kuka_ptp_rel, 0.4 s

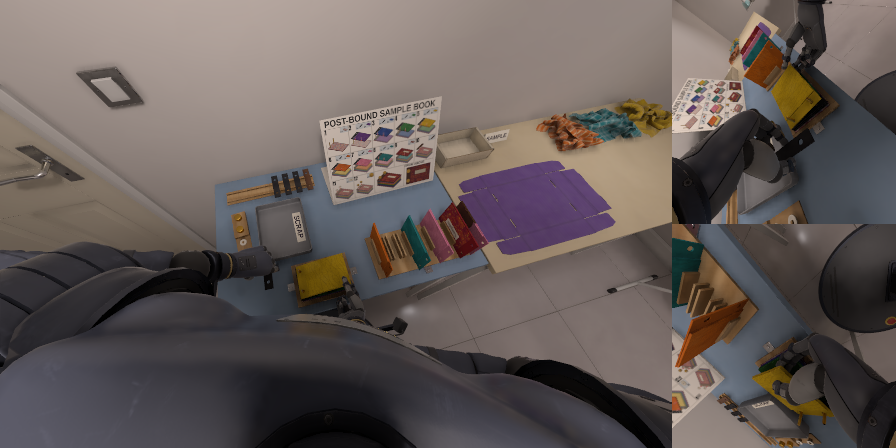R joints 9 26 -97 112 142 75 64, 260 18 66, 84 52 -17, -2 -27 -96, 17, tips 15 31 124, 23 63 125, 7 62 125, -9 40 65, -21 39 58. L joints -38 79 -27 134 6 -21 16, 231 248 97, 15 8 -98, -47 88 0, 10, tips 15 -29 124, 16 -65 125, 7 -43 68, -10 -41 61, -21 -41 55. Torso joints 844. Base. Head 13 63. Camera 111 15 735, 44 10 -89, 23 -97 0

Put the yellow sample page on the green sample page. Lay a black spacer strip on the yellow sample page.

R: PTP_REL {A1 1.16, A2 6.44, A3 -0.79, A4 4.40, A5 -0.32, A6 -1.45, A7 1.56}
R: GRIP(16.5)
L: PTP_REL {A1 -0.39, A2 0.13, A3 0.29, A4 -0.15, A5 -0.28, A6 0.34, A7 0.30}
L: GRIP(0.0)
